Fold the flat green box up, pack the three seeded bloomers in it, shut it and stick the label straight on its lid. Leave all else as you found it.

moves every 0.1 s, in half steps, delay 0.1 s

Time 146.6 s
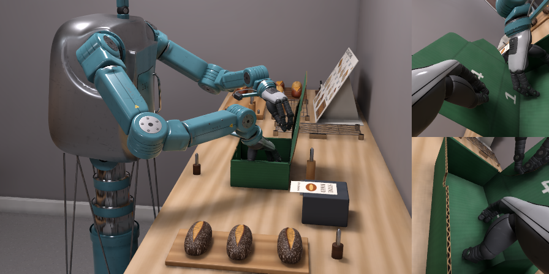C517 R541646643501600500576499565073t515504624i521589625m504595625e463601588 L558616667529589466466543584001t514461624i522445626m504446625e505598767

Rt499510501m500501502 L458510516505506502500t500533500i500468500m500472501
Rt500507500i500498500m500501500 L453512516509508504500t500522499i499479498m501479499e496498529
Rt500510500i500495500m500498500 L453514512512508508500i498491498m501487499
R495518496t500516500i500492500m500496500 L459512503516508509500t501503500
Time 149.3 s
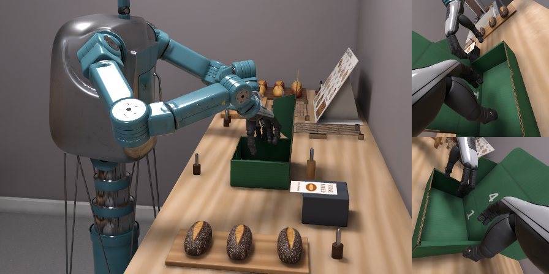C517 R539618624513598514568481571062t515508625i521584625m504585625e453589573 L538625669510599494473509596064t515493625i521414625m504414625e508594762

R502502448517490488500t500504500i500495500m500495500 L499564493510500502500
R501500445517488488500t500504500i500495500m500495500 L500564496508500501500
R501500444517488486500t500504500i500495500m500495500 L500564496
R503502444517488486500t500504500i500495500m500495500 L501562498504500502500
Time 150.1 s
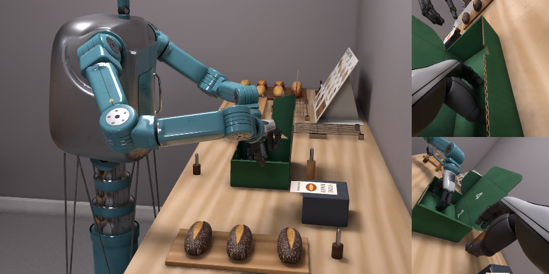C517 R541617602527587541548451573040t515517625i521572625m504572625e451593575 L538646667507600501474501596065t515494624i521415625m504414625e505599757

R543502473510494492500t500505500i500495500m500495500 Li501498500
R558500484509498495500t500505500i500495500m500495500 Lt500496500i501497500
R566500490506500496500t500505500i500495500m500495500 L499528506i501496501
R566500495505500498500t500505500i500495500m500495500 Lt500495500i501495501
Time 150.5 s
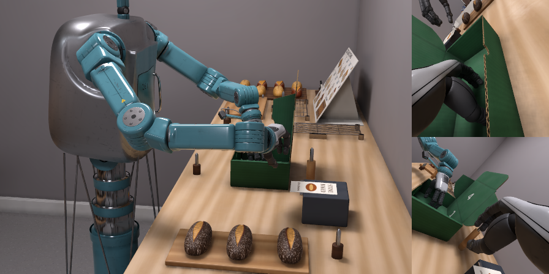C517 R550617597531581550542442569028t516523625i521566625m504566625e466590582 L538646667507600501474501596065t515496624i521416625m504414625e505600757

R561500506505500498500t500506500i500495500m500495500
R553502518503502497500t500506500i500495500m500495500 Lt500494501i501495500
R533504524t500506500i500495500m500495500 Li501494500
R513504524t499505500i500495500m500495500 Lt500494501
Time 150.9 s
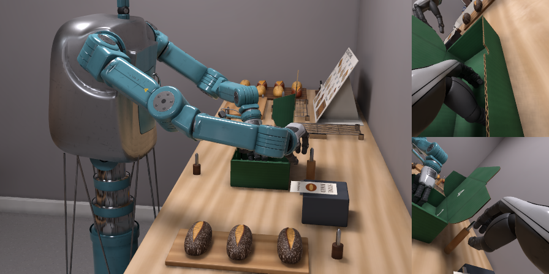C517 R562616600533579552541438567015t516529625i521560625m504560625e480583591 L538646667507600501473501596065t515495624i521416625m504414625e505600757

R502502514t499506500i500495500m500495500 Lt500493500i501494500
R502502505t500506500i500494500m500495500 Lt500493500
Rt500506500i500494500m500495500 Li501493500
Rt500506500m500496500
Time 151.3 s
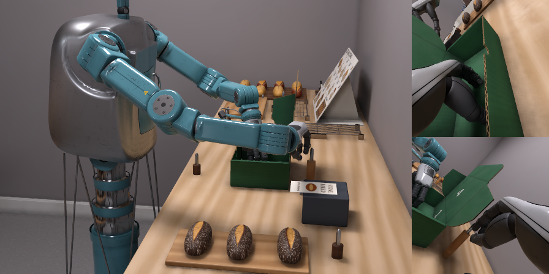C517 R562616603533579552541439568002t515536625i521554626m504554625e477586590 L538646667507600501473501596065t515494624i521415625m504414625e505600757

Rt500506500 Lt500493500
Rt500505498i499496498m500498499 Li501493500
Rt501511496i499492497m500496498 Lt500492501
R504504495t501513495i499491496
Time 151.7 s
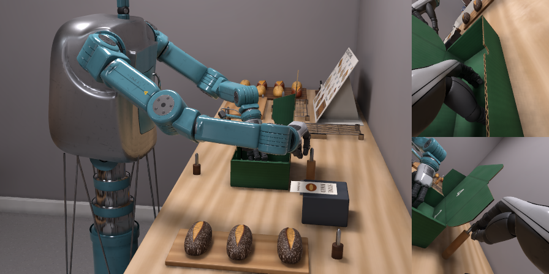C517 R562616603533579552541439567000t515541625i521551626m504550625e477586590 L538646667507600501473501596064t515494624i521415625m504414625e505600757

Rt501507498i500495498m500498500 Li501492500
Rt501503499i500497499m501500500 Lt500492500
Rt501502499i500498499 Lt500496500i500496500
Lt500495500i500502500m500502500
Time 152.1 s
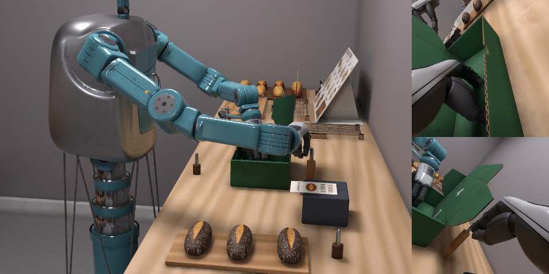C517 R562616603533579552541439567000t515541624i522551626m505550625e478586590 L538646667507600501473501596065t515493625i521414626m504414625e505599757

Rm500499500 Lt500491500i500506500m500503500
R501502507
R497502525 Lt501491500i500504500
R480502528500498500500e457534478 Lt500493500i500502500m500499500
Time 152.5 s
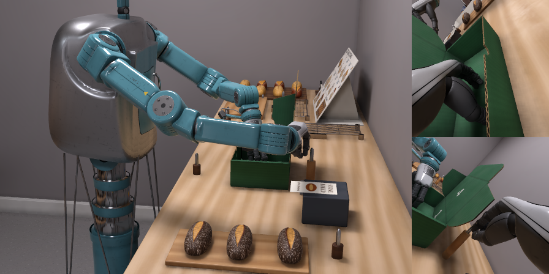C517 R562616605533579552541439567000t515541624i522551625m505549625e475588589 L538646667507600501474501596064t515495624i521415625m504416625e505600757

R456502520499494502500 Lt500494500i500501500
R444502516498492504500 Lt500495500
R445500519497492503500 Li501500500m500499500
R452500529497490503500 Lt501495500i501499500
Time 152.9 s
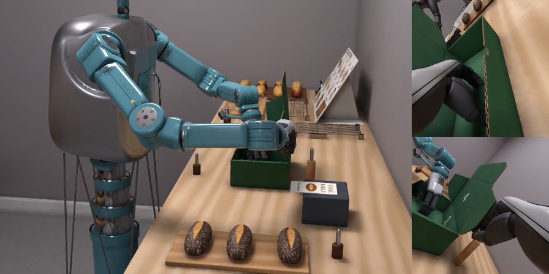C517 R551616610529581551539441571000t515541624i522551625m505549625e463594583 L538646667507600501474501596065t515496624i521416625m504415625e505600757

R458500538497490501500 Lt501496501m500499500
R469502545497490501500
R477502551497490503500
R490502555494498504500 Lt500496500
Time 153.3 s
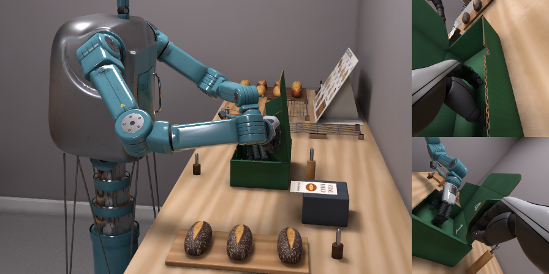C517 R543616619525582551535443575000t515541624i521550625m505549625e457597581 L538646667507600501474501596066t515496624i521416625m504415625e505599757

R500502559489510500500e480502491 Lt500495500
R510502560486522498500 Lt500494500i500500501
R522502558484528497500m500501500
R533500552484528497500 Lt501495501i500499501
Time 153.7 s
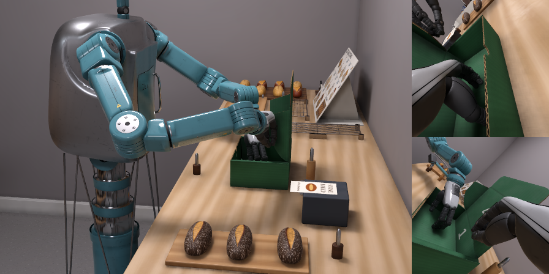C517 R545616631531587539545451575000t515541624i522550625m505549625e453597579 L538646667507600501474501596065t515496624i521416625m504415625e505599757

R542500543484528497500 Lt501496500
R541500530487524499500
R534500518494516499500
R527500508498512499500
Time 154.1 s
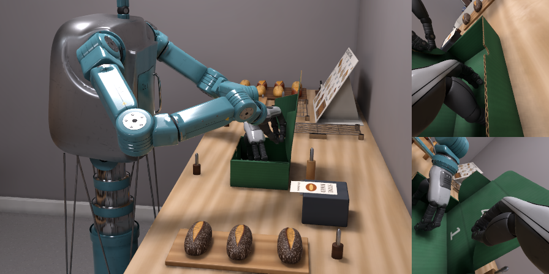C517 R552616637538589525556456570000t515541624i522550625m505549625e458596581 L538646667507600500474502596065t515496624i521416625m504415625e505600757

R524502506500510500500
R520502505500508500500
hold
hold
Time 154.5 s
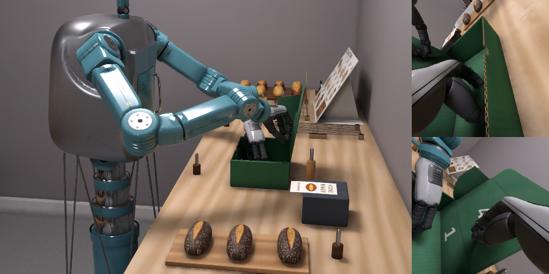C517 R556616638539589523560456567000t515541624i522550625m505548624e460597582 L538646667507600500474502596066t515496624i521416625m504415625e505600757

hold
R476504500497496503500t500499500i500502501m499504501 Lt501497501i500498500m500499500
R447504500490492507500t500484502i500515503m499519503 Lt501498501i500497500m500498500
R420500497485488513500t500468501i500529502m499538503 Lt500499501i500495500m500497500
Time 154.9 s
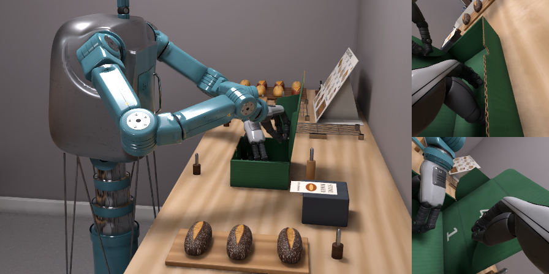C517 R550616638537590521559460570002t515537625i522555627m504554626e457596580 L538646667507600501474501596066t515496624i521416625m504414625e505600757

R405492496479486517500t501468500i500535499m499536500 Lt501500500m500497500
R401480495471484520500t500477499i499524498m501523498 Li501494500
R404470489464482521500i499513498 L499524506t501500500i501493500
R419464474468494518500t500495499 L499498506i501492500
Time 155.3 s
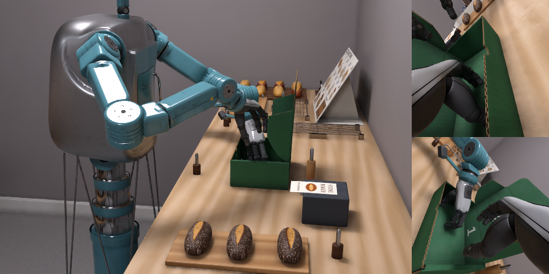C517 R529612637524597505554482582069t515505625i521588626m504590626e451587572 L538646667507600501474501596067t515495624i521415625m504411625e505600757

R437464454477510512500 L499466506i501492500
R468466430487528505500 L498422504
R497472415494540499500 L492392507i500501500e527454512
R535482413498540495500 L483388523500504496500i499503500e524452529
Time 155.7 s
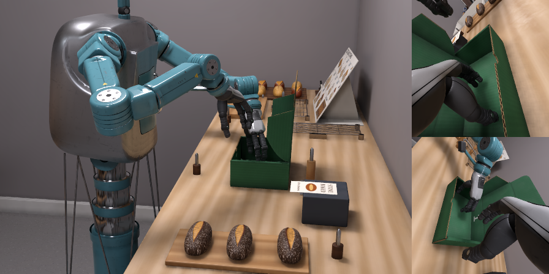C517 R521605622520598490568494573072t515503624i521590626m504591626e442577565 L537632668507600501474501596071t515496624i522408625m504411625e508594759

R567490421500534496500 L472398538498508490500e517460545
R585496429499528497500 L463412558495510487500
R591498436497524497500 L461426577496510485500
R594500439498522495500 L475446594495498491500
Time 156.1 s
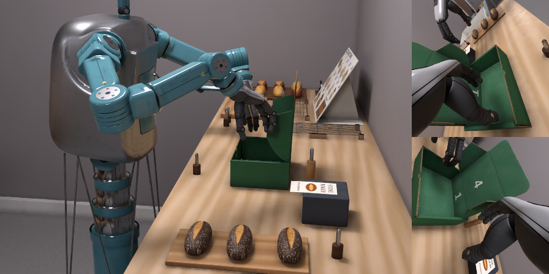C517 R537603606519597486582492556072t515503624i521590626m504591626e448579568 L530612680517599498480506598070t515496624i521411625m504411625e510587773

R592502443498522495500 L493466607494486499500
R576502453497518497500 L509482616493478506500
R554500468499512497500 L517488618492476507500
R530500483499506497500 L517490618493478506500
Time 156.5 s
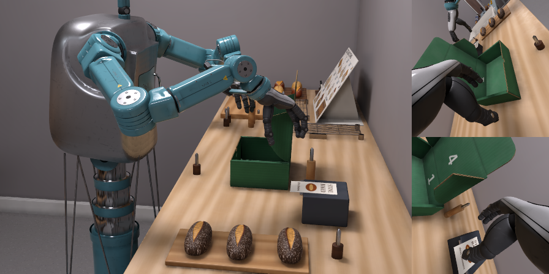C517 R553603596519597483589490545072t515503624i521590626m504591626e458581573 L531607703516599495467510594070t515496624i521411625m504411625e501585795

L516490615494478504500
L518490616493476506500
L518490616493476506500
L518490616493478506500
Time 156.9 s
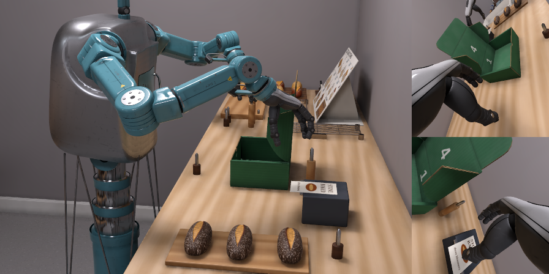C517 R555603595520596482589490544072t515503624i521590626m504591626e459581573 L534604728514599492451514586070t515496624i521411625m504411625e484577815

L518490616494478504500
L518488616494478504500
L518490611494478504500
L515492593494482504500
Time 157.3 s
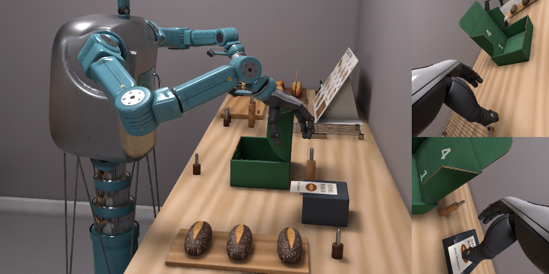C517 R555603595520596482589490544072t515503624i521590626m504591626e459581573 L537602753513599489437517576070t515496624i521411625m504411625e466562827

L510494566495486502500
L506496536
hold
hold
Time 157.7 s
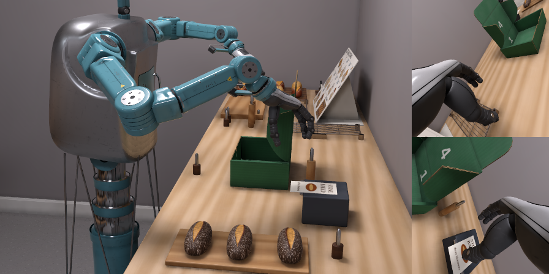C517 R555604595520596482589490544072t515503624i521590626m504591626e459581573 L539601762513598487433518572070t515496624i521411625m504411625e460556829

hold
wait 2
R499500502
R499498502
R497498501
